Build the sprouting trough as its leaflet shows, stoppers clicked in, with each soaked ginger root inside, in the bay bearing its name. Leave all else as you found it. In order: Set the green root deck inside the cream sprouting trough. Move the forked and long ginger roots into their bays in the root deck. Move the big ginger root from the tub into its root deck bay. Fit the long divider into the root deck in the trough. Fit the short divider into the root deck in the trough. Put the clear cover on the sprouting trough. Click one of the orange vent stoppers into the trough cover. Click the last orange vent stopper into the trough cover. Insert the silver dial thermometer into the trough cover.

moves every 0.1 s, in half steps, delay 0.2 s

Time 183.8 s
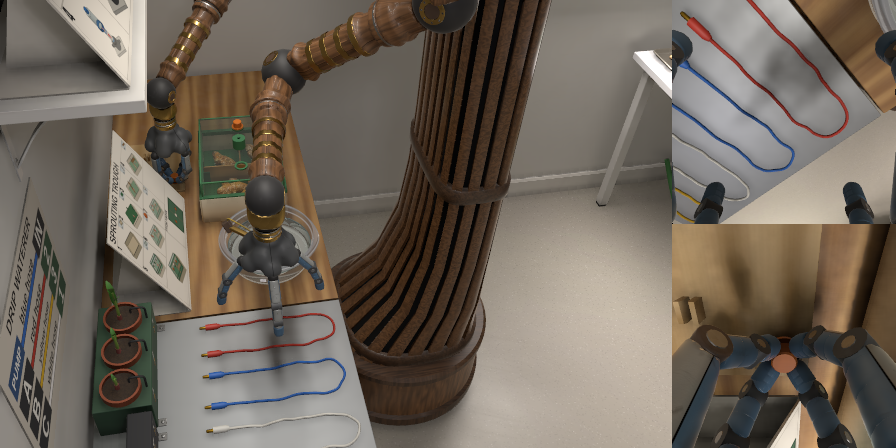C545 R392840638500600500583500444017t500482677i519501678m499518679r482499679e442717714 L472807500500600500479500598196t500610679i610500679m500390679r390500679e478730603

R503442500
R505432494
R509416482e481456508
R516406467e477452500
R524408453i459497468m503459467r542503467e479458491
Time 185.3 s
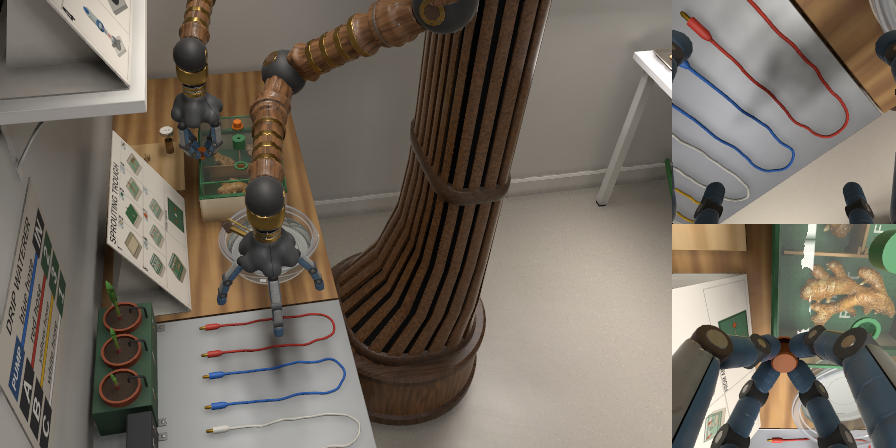C545 R426796612499600500583501444017t500482677i519501678m500518679r482500678e434700714 L472807499500600500479500598196t500610679i610500679m500390679r390500679e478730603

R564518522
R542520515
R522518507
R510510503
hold
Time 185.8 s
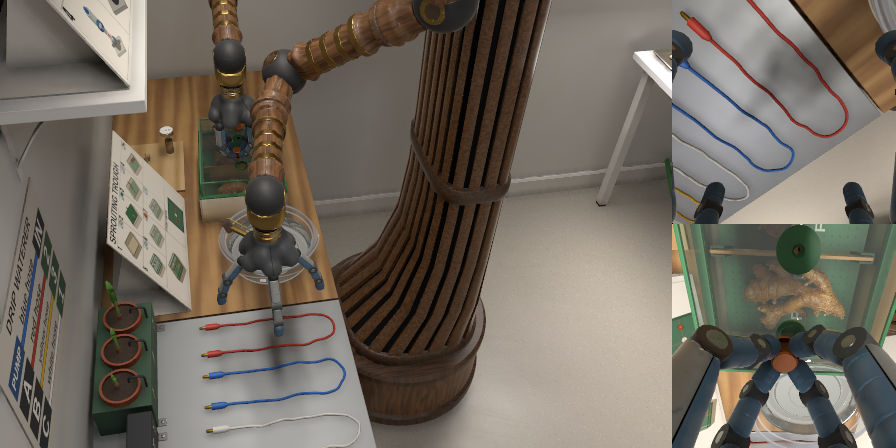C545 R443799617499600500583501444017t500482677i520500678m500518679r482500678e437704718 L472807500500600500479500598196t500610679i610500679m500390679r390500679e478730603

hold
R501506498499500494500
R501514498497500490500
R503516500
R502516501
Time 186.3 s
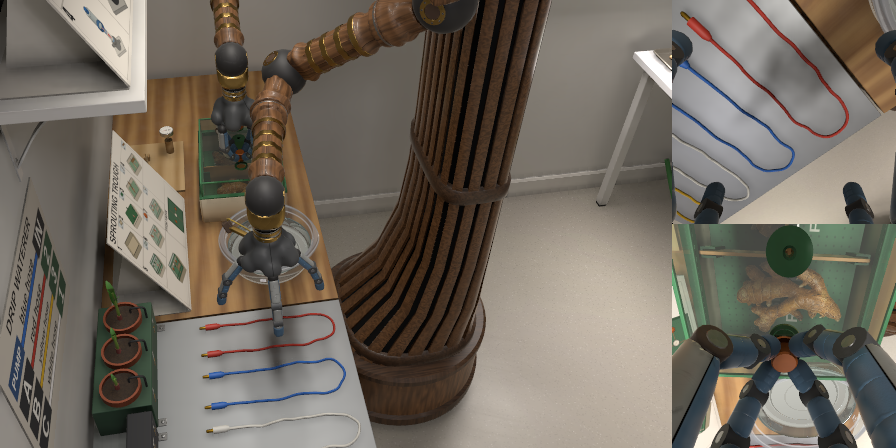C545 R444802617502600500583498444017t500482677i520500678m500518679r482500678e438706718 L472807499500600500479500598196t500610679i610500679m500390679r390500679e478730603

R503514500
R501510498
R503508500
R503508500t500525483i458497467m503458466r542505466
R503508500
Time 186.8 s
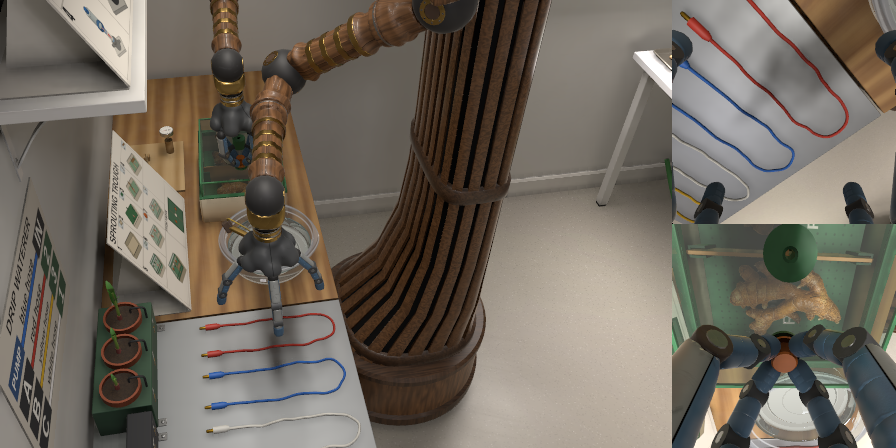C545 R444806617504600499583496444017t500482677i520500678m500518679r482500678e439708718 L472807499500600500479500598196t500610679i610500679m500390679r390500679e478730603

R503508500
R503508500e498498496
R503512500
R503516500
R503518502t500527481i458500468m499459467r541499467
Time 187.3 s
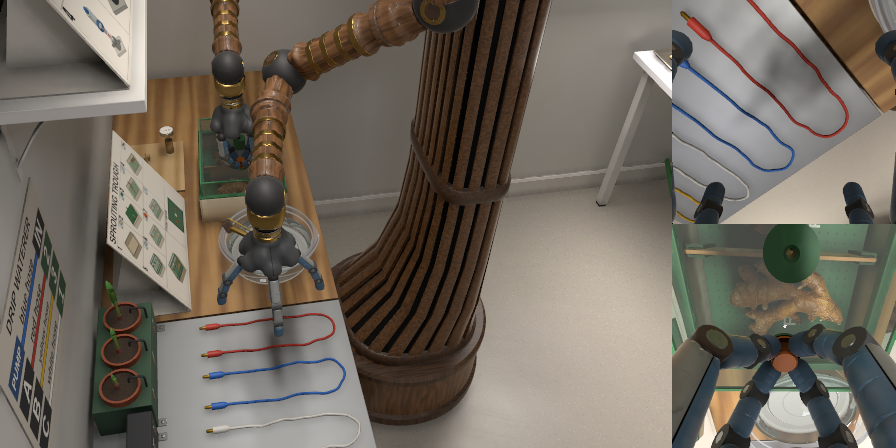C545 R444807617504600499583496444017t500482677i520500678m501518679r482501678e439708718 L473807499500600500479500598196t500610679i610500679m500390679r390500679e478730603

R503520502
hold
R503522502
hold
hold
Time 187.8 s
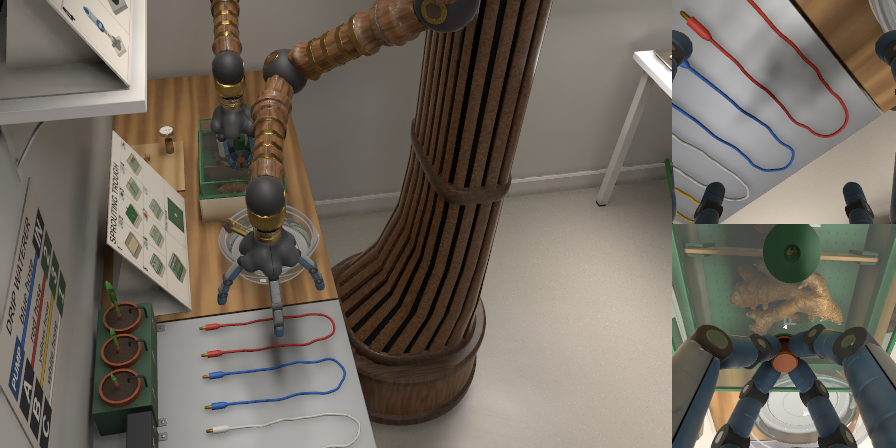C545 R444808617504600498583496444017t500482677i520500678m500518678r482500678e439708718 L473807499500600500479500598196t500610679i610500679m500390679r390500679e478730603

R503516502t500514492i477500486m500477486r523500486
R503510502t500499500i499500500m500499500r501500500
R503506502i501500500m500501500r499500500
R504500501t500499500i502500500m500501500r498500500
R503498500t500499500i502500500m500502500r498500500
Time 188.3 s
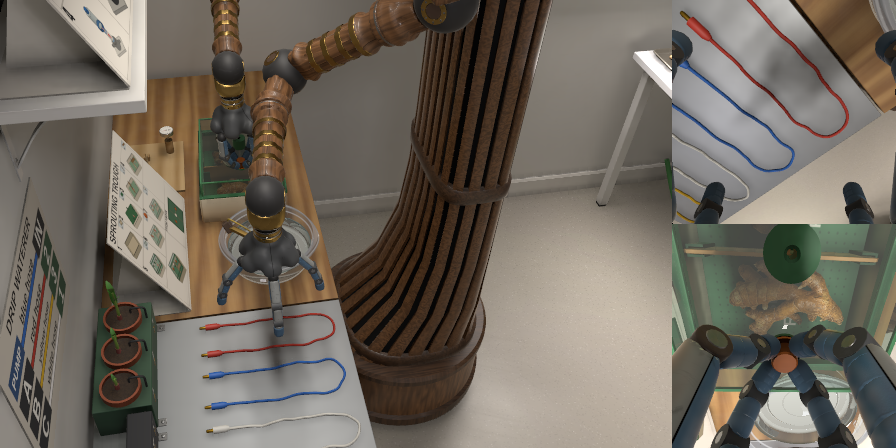C545 R444808617504600498583496444020t500480678i520501678m500519679r481500678e439708718 L472807499500600500479500598196t500610679i610500679m500390679r390500679e478730603

R503498500t500498500i503500500r497500500
Rt500493500i506500500m500507499r493500500
hold
R503498500t500496501m500505500
hold
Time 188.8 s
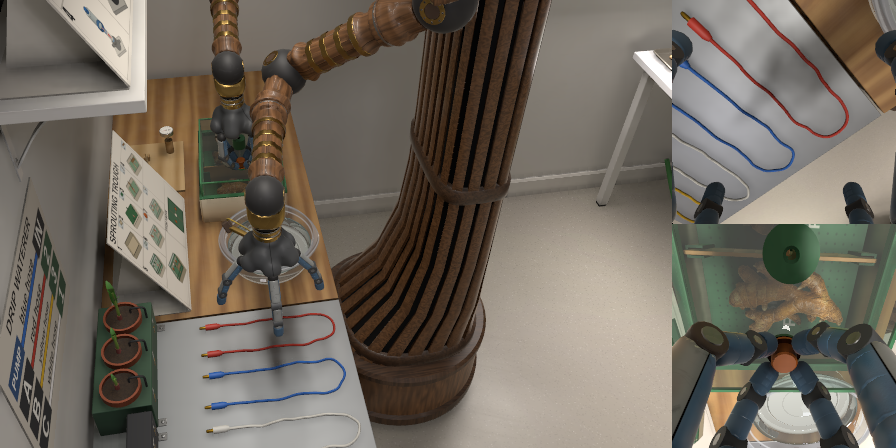C545 R444807617504600499583496444030t500475678i525501678m500524678r475501678e439708718 L472807500500600500479500598196t500610679i610500679m500390679r390500679e478730603

hold
R503480500
R502460501
R498444503
R491436508t500496500i503499500m500503500r497499500
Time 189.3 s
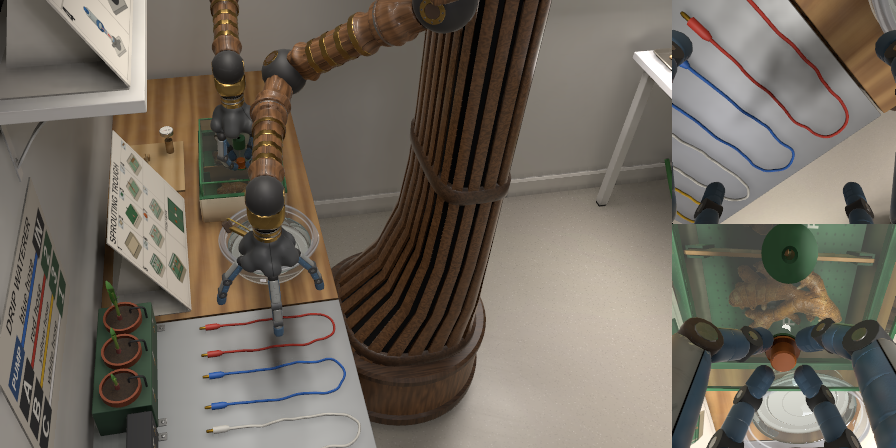C545 R444804617504600499583496444035t500473679i528501679m500528679r472501678e438706719 L472807499500600500479500598196t500610679i610500679m500390679r390500679e478730603

R469444529t500491500i509499500m500509500r491499500
R443462552502500501500t500489500i511500500m500511500r489500500
R429482567m500508500e511462554
R424498570e515470552
R424506570500500503500e517480546
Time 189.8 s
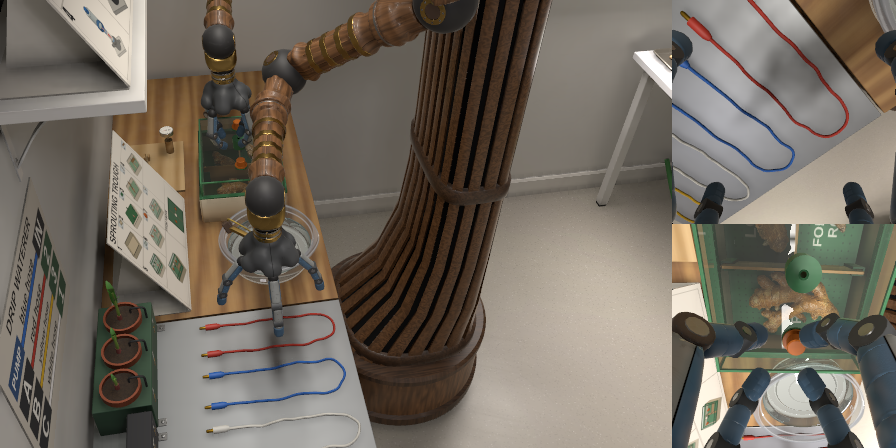C545 R435791626503600499583497444054t500463679i536500678m500536679r464500678e439696729 L472807499500600500479500598196t500610679i610500679m500390679r390500679e478730603

R427512567e518484542
R427516567
R427520567
R429524567
R429526567500502503500
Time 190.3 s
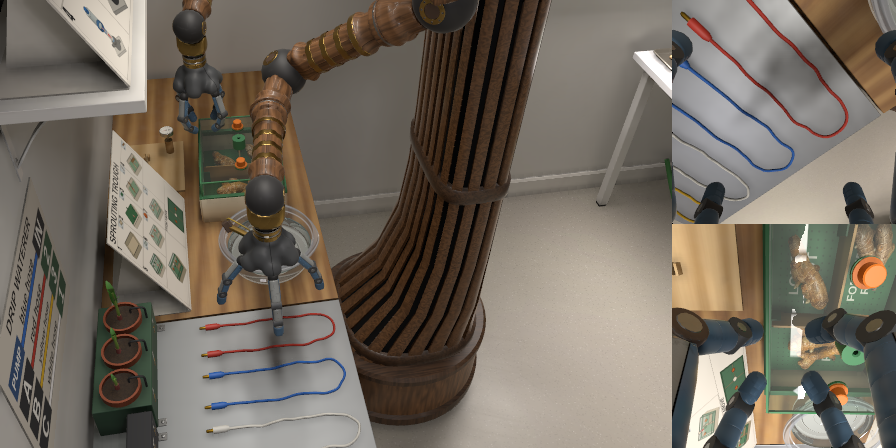C545 R414794645503600499583497444058t500461679i539500679m500539679r461500678e444692741 L472807500500600500479500598196t500610679i610500679m500390679r390500679e478730603

R429528564502502504500
R430530562502500504500e503504502
R433534562e501506498
R437536557
R450536547
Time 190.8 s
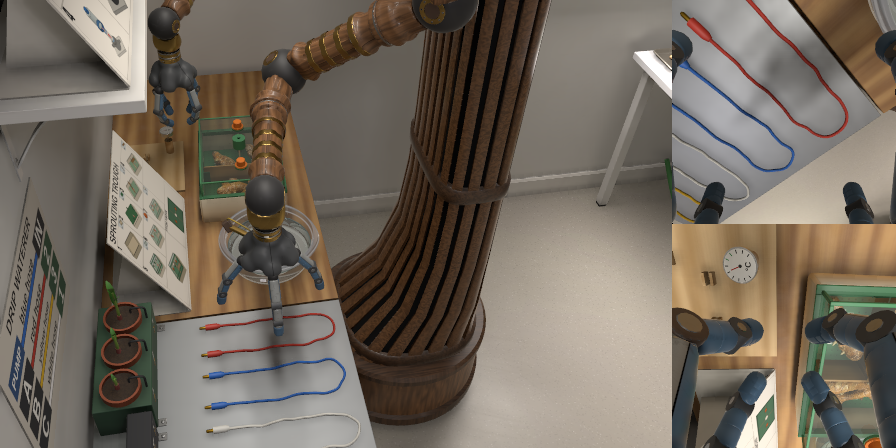C545 R395802662502600499583498444058t500461679i539500679m500539679r461500678e447693744 L472807500500600500479500598196t500610679i610500679m500390679r390500679e478730603

R461532536502500504500
R478526521
R491518508
R499508502
hold
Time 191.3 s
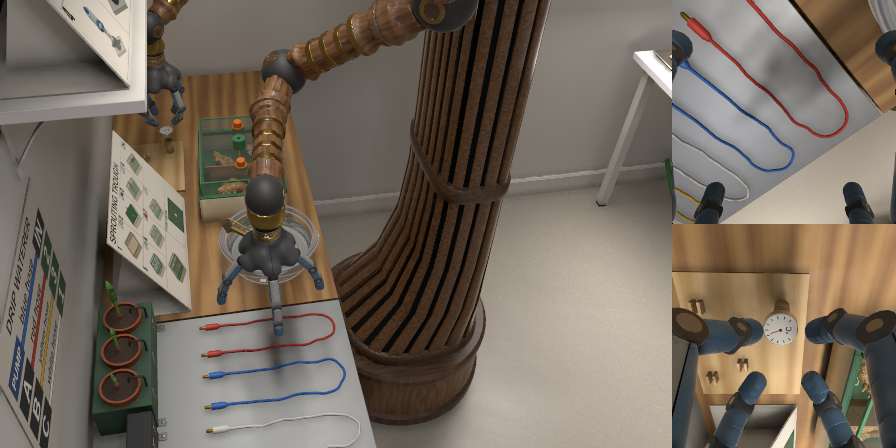C545 R382812674501600500583499444058t500461679i539500679m500539679r461500678e448698743 L472807500500600500479500598196t500610679i610500679m500390679r390500679e478730603

hold
R502516497
R501536496499500502500
R502546497e498526480
R503542500
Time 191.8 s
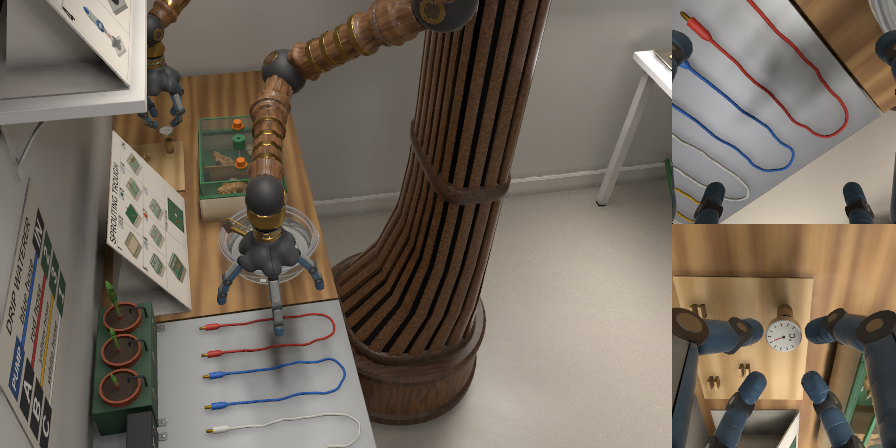C545 R382816674500600500583500444058t500461679i539500679m500539679r461500678e448701742 L472807500500600500479500598196t500610679i610500679m500390679r390500679e478730603

R502534497
R502522497
R503510500
R503502500
hold
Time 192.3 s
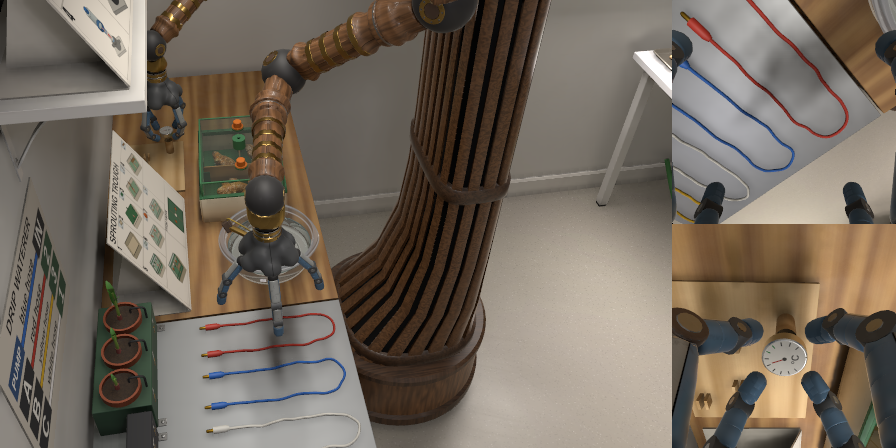C545 R382826674500600500583500444058t500461679i539500679m500539679r461500678e448706739 L472807500500600500479500598196t500610679i610500679m500390679r390500679e478730603

Rt500502500i498500500m500498500r502500500
Rt500504500i496500500m500495500r504500500
Rt500504500i496500500
Rt500504500i496500500m500495500r504500500
Rt500504500i496500500m500495500r504500500
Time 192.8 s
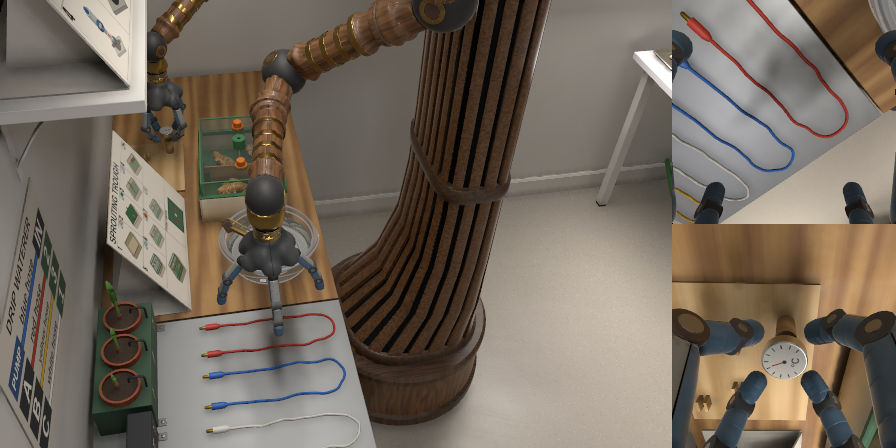C545 R382826674500600500583500444052t500464679i537500679m500536679r463500679e448706739 L472807500500600500479500598196t500610679i610500679m500390679r390500679e478730603

Rt500504500i496500500m500495500r504500500
Rt500504500i496500500m500495500r504500500
Rt500504500i495500500m500495500r504500500
Rt500502500i499500500m500495500r504500500
Rt500499500i501500500m500500499r504500500
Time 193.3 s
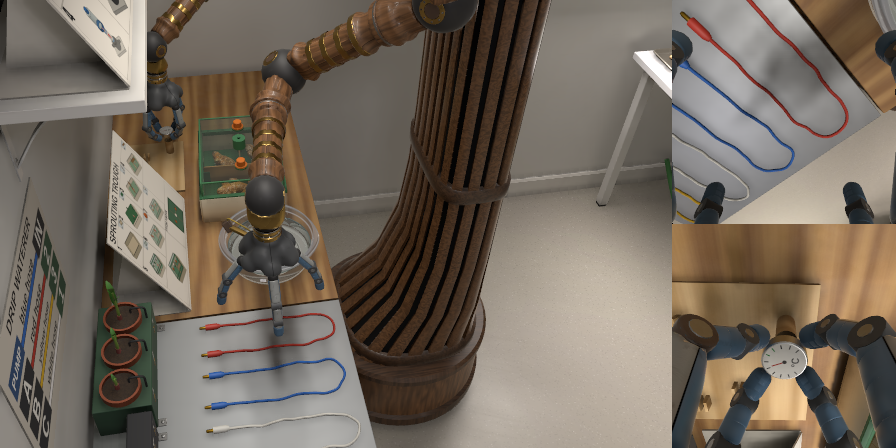C545 R382826674500600500583500444041t500469679i532500679m500529679r468500679e448706739 L472807500500600500479500598196t500610679i610500679m500390679r390500679e478730603

Rm500500499r505500500
Rr502500500
Rt500513495i482500492m500482492r515500492
Rt500524488i466500481m500466481r530500481
Rt500531481i456500470m500457470r541500470
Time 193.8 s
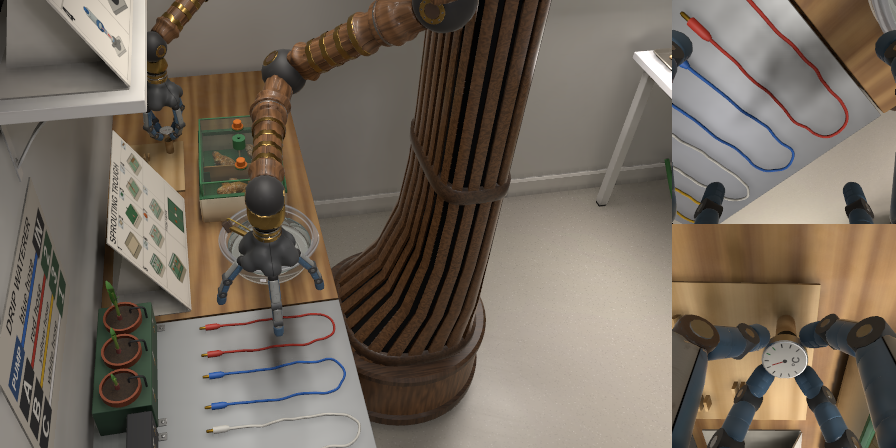C545 R382826674500600500583500444040t500469679i532500679m500528679r473500679e448706739 L472807500500600500479500598196t500610679i610500679m500390679r390500679e478730603

Ri457499471r539500472
Rm501459471
hold
hold
R501480498
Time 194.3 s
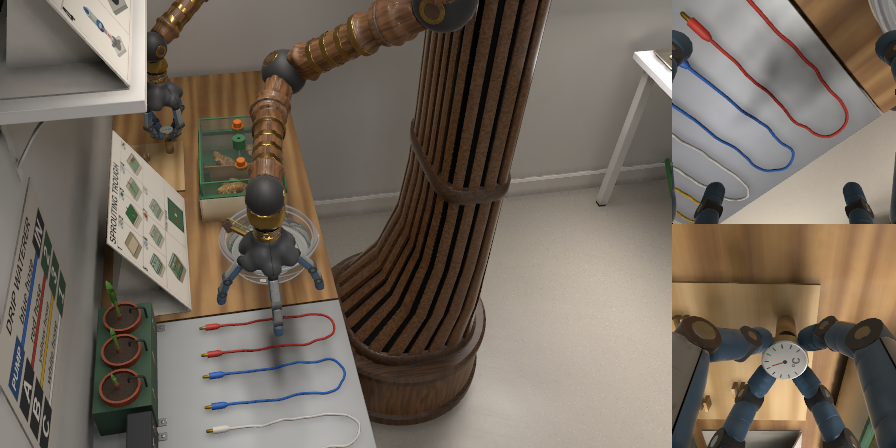C545 R382826674500600500583500444034t500472678i530501678m499525678r476500677e448706739 L472807500500600500479500598196t500610679i610500679m500390679r390500679e478730603

R501462498
R504448498
R504442498e494466513
R507434495
R512428492
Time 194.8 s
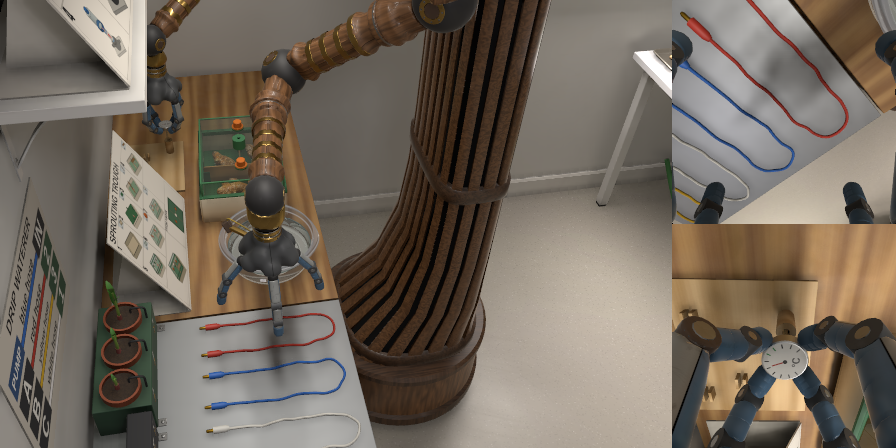C545 R382819674499600500583500444034t500472678i530501678m499525678r476500677e448702741 L472807500500600500479500598196t500610679i610500679m500390679r390500679e478730603

R528422484
R547418473500500500500e498458516
R561426464e497458513
R572438457i457498471m502459471r538499474
R578450452501500498500
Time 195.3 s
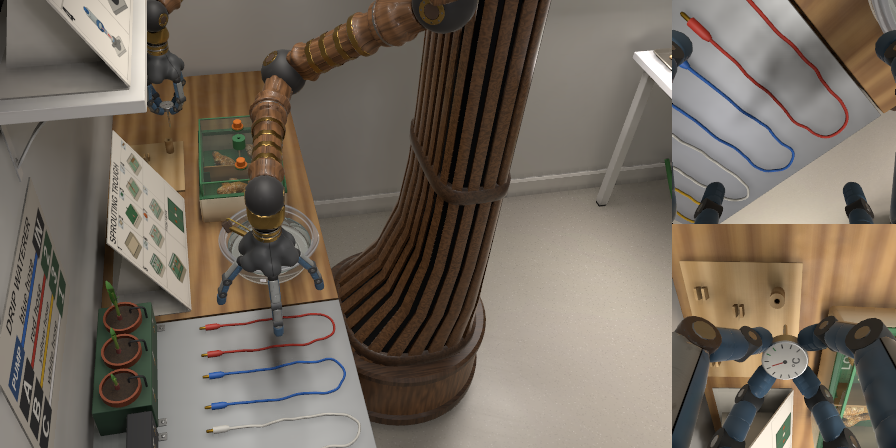C545 R389797670498600500583501444034t500472678i530501678m499525678r476500677e449688749 L472807500500600500479500598196t500610679i610500679m500390679r390500679e478730603

R581456452
R584464449
R587470449e490494490
R589476446501500498500e485500480
R588480447e483504476
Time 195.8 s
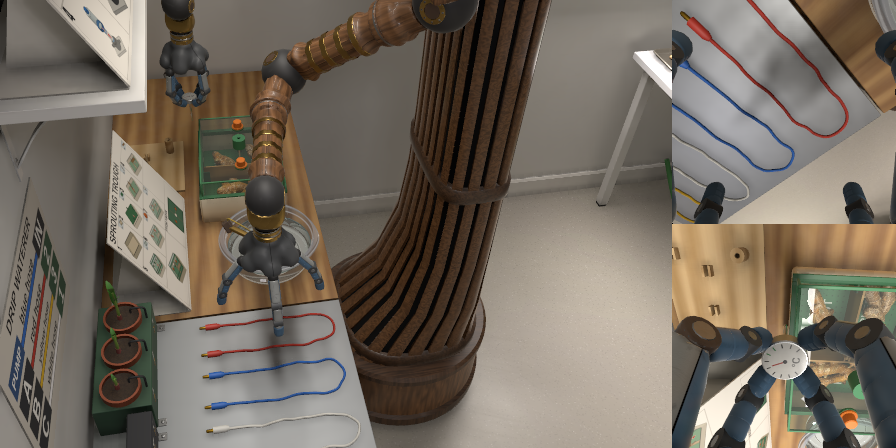C545 R410785657498600500583502444034t500472678i530501678m500525678r476500677e448684749 L472807500500600500479500598196t500610679i610500679m500390679r390500679e478730603

R588484447e483510474
R585490450500500500500e482514471
R573496456
R559500465
R541506474
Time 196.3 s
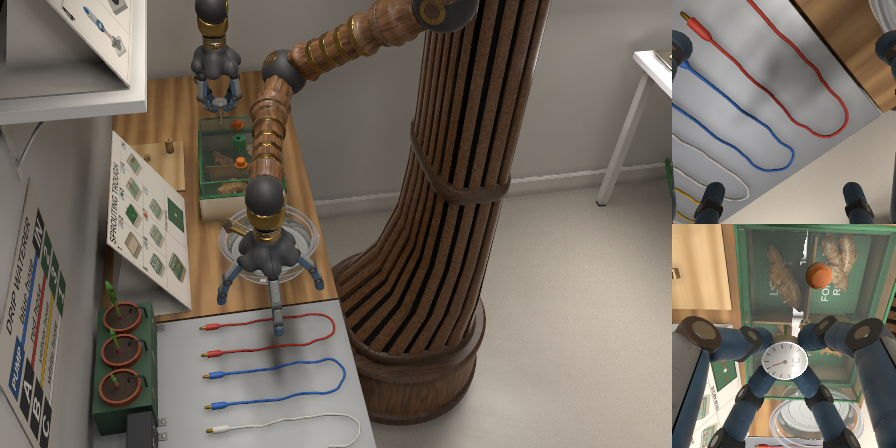C545 R431781644497600501583503444034t500472678i530501678m500525678r476500677e445686744 L472807500500600500479500598196t500610679i610500679m500390679r390500679e478730603

R527510486
hold
Ri457497471r537499475
hold
hold
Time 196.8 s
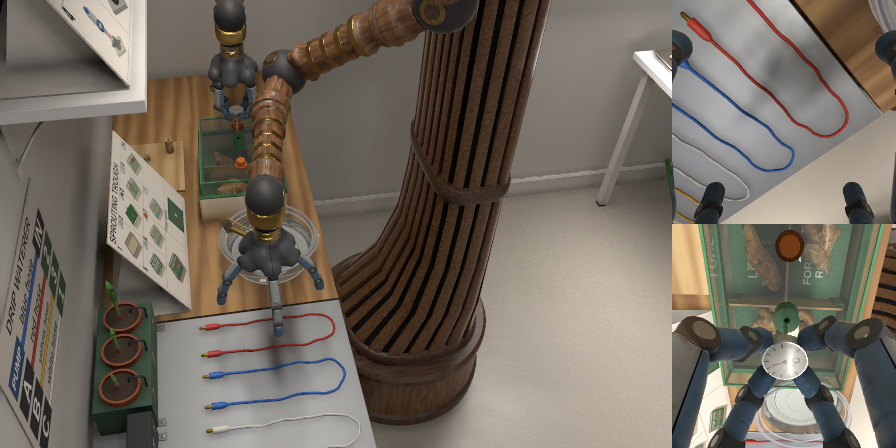C545 R441783639498600501583502444034t500472678i530501678m500525678r476500677e443689740 L472807500500600500479500598196t500610679i610500679m500390679r390500679e478730603

R502500497501500498500
R502504497501500496500
R502508497
R501510498501498498500
R501510498
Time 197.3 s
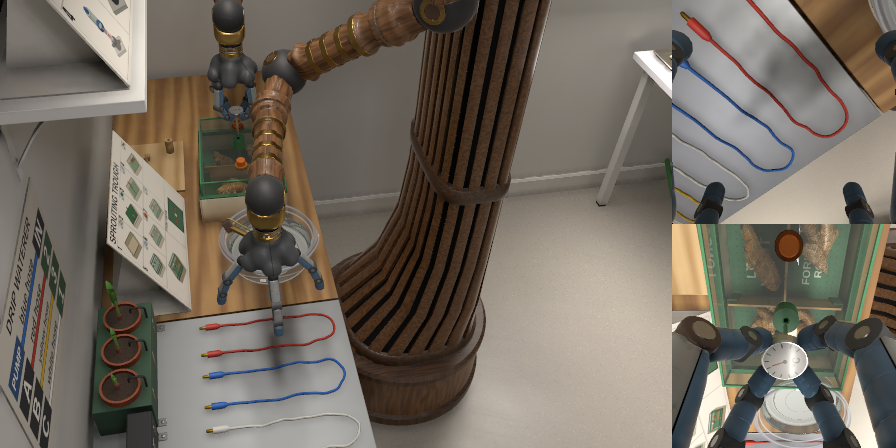C545 R441783639500600501583501444034t500472678i530501678m500525678r476500677e442690739 L472807500500600500479500598196t500610679i610500679m500390679r390500679e478730603

R503508500
R504508498
R504508498
R501508498
R501508498
